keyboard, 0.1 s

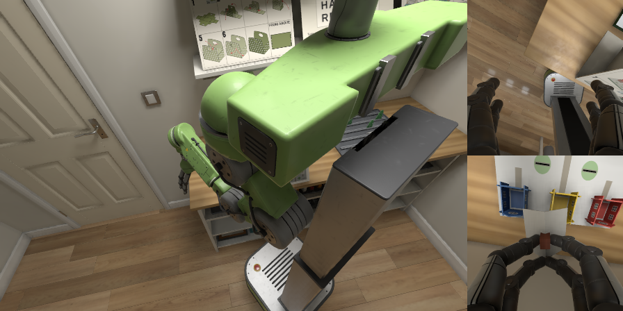R 17 761 1015, -3 100 8, -93 0 -38, 8, tips 19 -12 146, 18 13 146, -18 5 145, -18 -6 145. L -225 713 544, 0 100 0, 80 0 60, 126, tips 18 74 147, 18 -74 147, -18 -74 147, -18 74 147. Base. Camera 932, -7 73 68, 100 10 0

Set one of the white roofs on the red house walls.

R> a21 r1 s10 e2 x8
